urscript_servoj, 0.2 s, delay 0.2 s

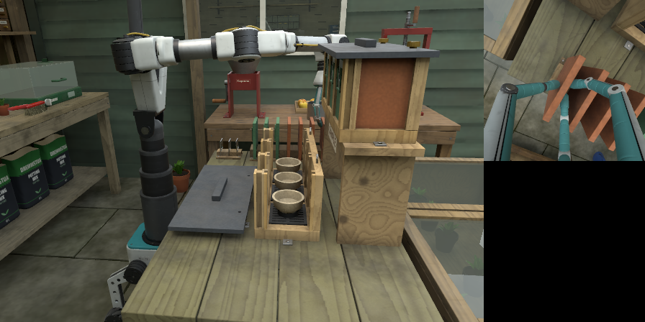R joints 98 0 -104 32 -84 92 32, 710 -16 143, -1 -18 -98, -100 3 0, 18, tips 0 -15 200, 13 8 199, -13 8 200. Torso joints 338. Base. Camera 525 -1364 500, -10 93 -36, 100 9 -2
servoj([1.7053, 0.0053, -1.8152, 0.5519, -1.4698, 1.6118, 0.5560])
rq_move(229)
set_thumb([0.000, -0.015, 0.200])
set_index([0.013, 0.008, 0.199])
set_middle([-0.013, 0.008, 0.200])
set_torso([0.338])
set_base([0.000, 0.000, 0.0000])

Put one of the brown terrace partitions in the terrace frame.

servoj([1.7032, 0.0080, -1.8154, 0.5573, -1.4704, 1.6080, 0.5595])
rq_move(248)
set_thumb([0.000, 0.005, 0.191])
set_index([-0.010, -0.006, 0.188])
set_middle([0.011, -0.008, 0.188])
set_base([0.000, 0.000, 0.0002])
